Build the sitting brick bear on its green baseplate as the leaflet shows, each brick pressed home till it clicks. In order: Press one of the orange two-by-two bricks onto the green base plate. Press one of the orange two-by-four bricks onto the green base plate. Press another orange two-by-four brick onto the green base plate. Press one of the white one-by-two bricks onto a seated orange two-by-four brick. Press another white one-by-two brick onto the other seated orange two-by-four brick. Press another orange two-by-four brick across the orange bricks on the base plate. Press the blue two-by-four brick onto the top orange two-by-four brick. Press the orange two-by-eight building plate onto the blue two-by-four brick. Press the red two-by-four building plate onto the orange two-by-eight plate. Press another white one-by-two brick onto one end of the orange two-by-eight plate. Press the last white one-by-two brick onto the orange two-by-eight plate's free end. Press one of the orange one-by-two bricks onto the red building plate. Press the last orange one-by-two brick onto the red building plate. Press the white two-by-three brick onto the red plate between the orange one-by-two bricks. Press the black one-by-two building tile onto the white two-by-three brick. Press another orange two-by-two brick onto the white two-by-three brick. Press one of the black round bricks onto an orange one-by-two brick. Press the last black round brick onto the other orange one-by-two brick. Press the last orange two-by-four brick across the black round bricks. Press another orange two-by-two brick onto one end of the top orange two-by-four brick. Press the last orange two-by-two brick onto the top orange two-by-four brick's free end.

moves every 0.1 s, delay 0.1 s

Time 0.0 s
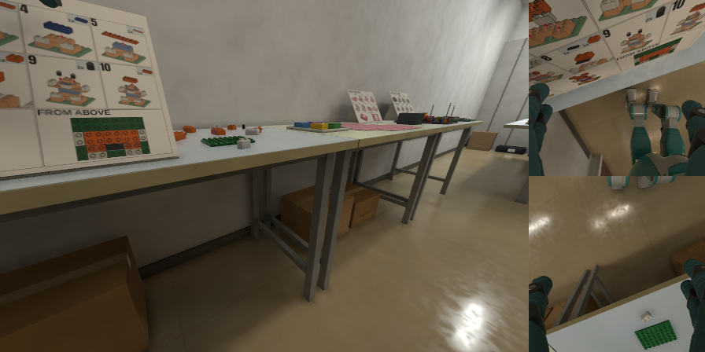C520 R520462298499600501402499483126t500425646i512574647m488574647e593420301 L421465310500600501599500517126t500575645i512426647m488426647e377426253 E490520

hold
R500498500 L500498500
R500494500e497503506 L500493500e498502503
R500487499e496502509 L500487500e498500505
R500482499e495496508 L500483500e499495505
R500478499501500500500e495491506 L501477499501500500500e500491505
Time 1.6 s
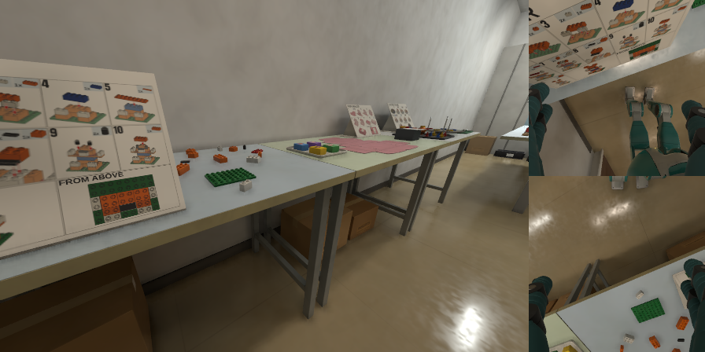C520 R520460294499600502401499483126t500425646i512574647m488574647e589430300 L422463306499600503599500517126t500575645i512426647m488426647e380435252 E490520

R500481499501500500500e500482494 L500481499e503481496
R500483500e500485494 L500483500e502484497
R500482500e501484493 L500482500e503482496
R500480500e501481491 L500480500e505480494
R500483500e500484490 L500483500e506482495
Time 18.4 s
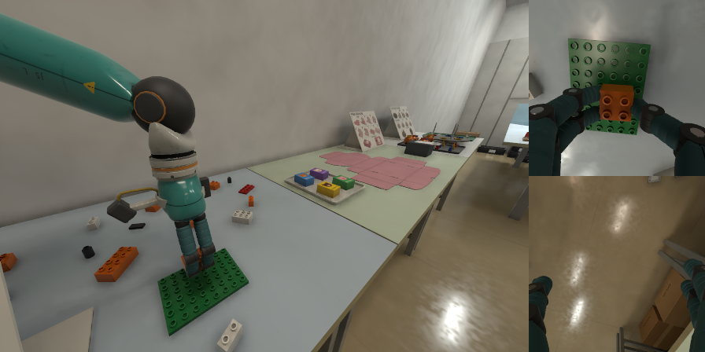C523 R627508244500600500413500549126t500425646i512574647m488574647e624446169 L472559306502600494439506579025t500520645i512479647m488479647e402473303 E522522

hold
L500500500500500499500
hold
L500501500
L501503499
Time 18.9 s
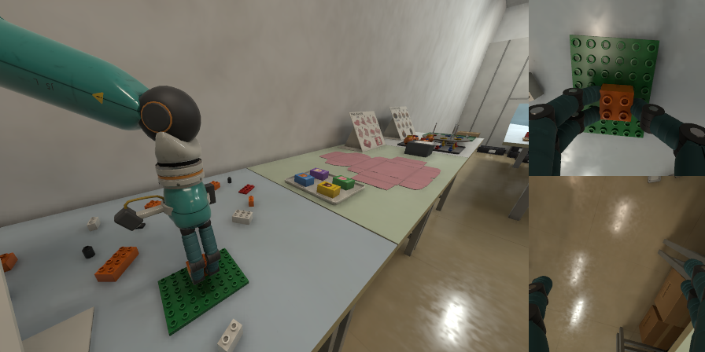C523 R627508244500600500413500549126t500425646i512574647m488574647e624446169 L473560306503600494439506579025t500520645i512479647m488479647e402474303 E522522

L503504497500501500500
L504505497
L504505497501501499500t500470485
L502505498
L501505499500500500500
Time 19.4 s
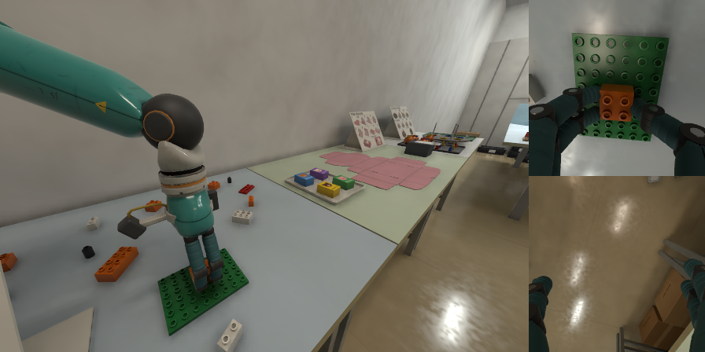C523 R627508244500600500413500549126t500425646i512574647m488574647e624446169 L475562305504600495441506580025t500521645i512479647m488479647e403476303 E522522

L500504500
hold
hold
L500504500
L500506500
L500507500
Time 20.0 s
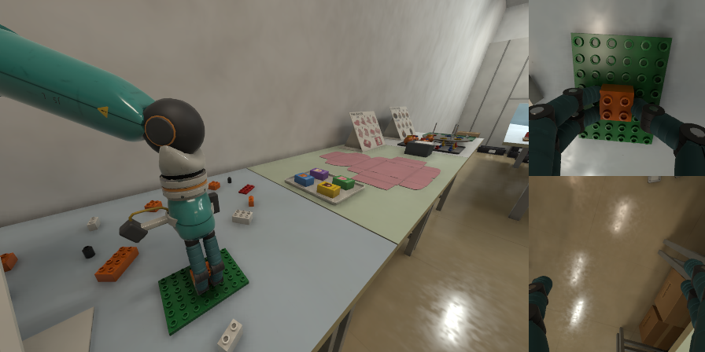C523 R627508244500600500413500549126t500425646i512574647m488574647e624446170 L475563305504600495440506580025t500521645i512479646m488479646e404477303 E522522

L499508500
hold
L499508500t500468483i500527489m500527489
hold
hold
L500510500
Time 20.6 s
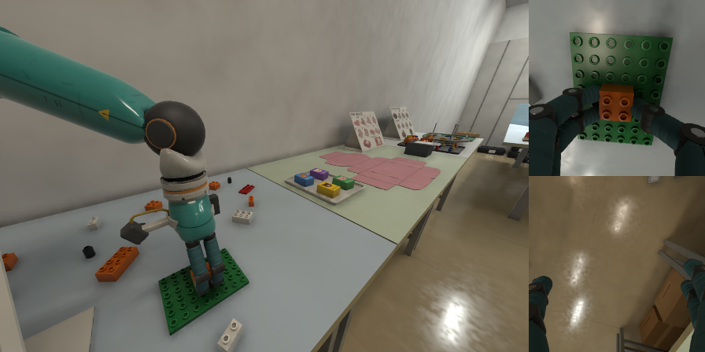C523 R627509244500600500413500549126t500425646i512574647m488574647e624446170 L475564305503600496440506580024t500520644i512478646m488478647e404477303 E522522

L500511500
hold
L499511500
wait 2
L500506500t500483494i500515496m500515496
L500501500t500501500i500501500m500501500
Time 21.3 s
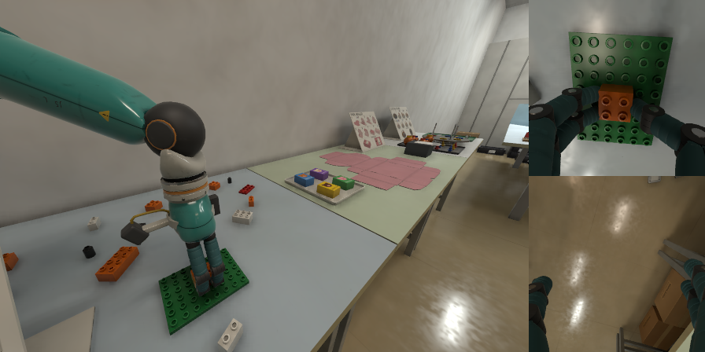C523 R627509244500600500413500549126t500425646i512574647m488574647e625446170 L475564305503600496440505580025t500520644i512478646m488478647e404477304 E522522

L500500500t500501500i500499500m500499500
L500499500t500502500i500498500m500498500
L500489499e499490500
L500480498t500497500i500505499m500506498
L500484498501500500500t500484495i500516495m500516495
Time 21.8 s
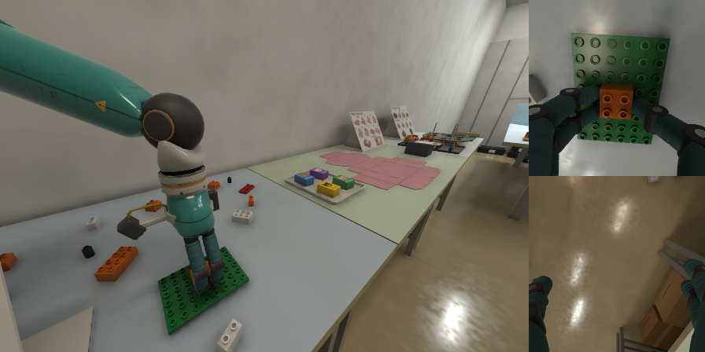C523 R627508244500600500413500549126t500425646i512574647m488574647e624446169 L475559304504600495440506580029t500523644i512477647m488477647e403474303 E522522

Lt500473488i500524491m500524491
L500500499t500503502i500500501m500499501
Lt500507506i500497504m500497504
Lt500508507i500496505m500496505
hold
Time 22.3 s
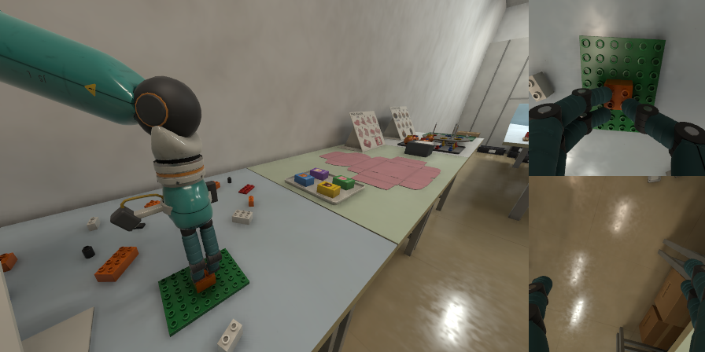C523 R627508244500600500413500549126t500425646i512574647m488574647e624446169 L475558304503600496440505580011t500515645i512487646m488487646e403473303 E522522

Lt500497501i500503500m500503500
Lt500488495i500510496m500510496
Lt500497499i500503499m500503499
Lt500502501i500499501m500499501
hold
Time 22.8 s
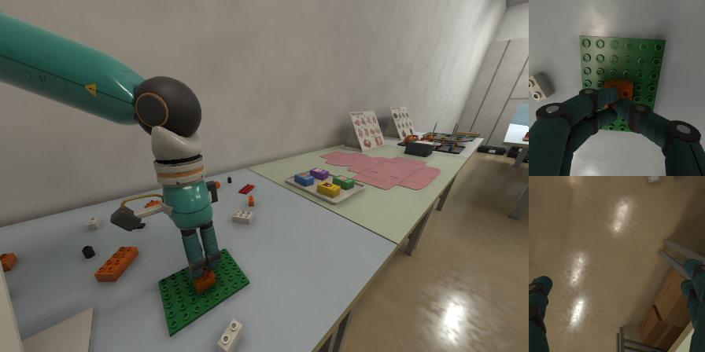C523 R627508244500600500413500549126t500425646i512574647m488574647e624446169 L475558304503600496440505580000t500509644i512492645m488492645e403473303 E522522

R500500500 L500501500
L500505500
L500508500
L501508500
L500510500
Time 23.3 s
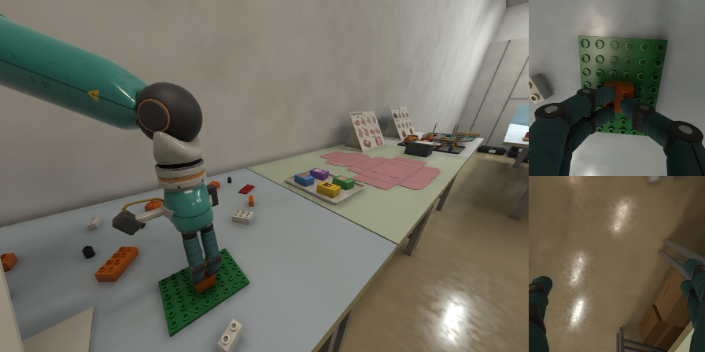C523 R627508244500600500413500549126t500425646i512574647m488574647e624446170 L475559304503600496440505580004t500512646i512491646m488491646e403474303 E522522

L500513501t500499500i500498501m500498501
L500514501
Li500496503m500496503
Lt500497499i500495503m500495503
hold
